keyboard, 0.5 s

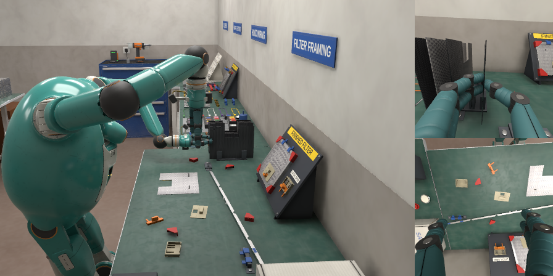R -33 354 1141, 0 100 0, -6 0 100, 126, tips 0 -75 146, 12 74 147, -12 74 147. L 11 577 1774, 100 2 7, 6 1 -100, 0, tips 0 7 145, 12 -7 146, -12 -6 146. Base. Camera 676, 0 30 95, 100 0 0

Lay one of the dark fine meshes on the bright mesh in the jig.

L> d1 r49
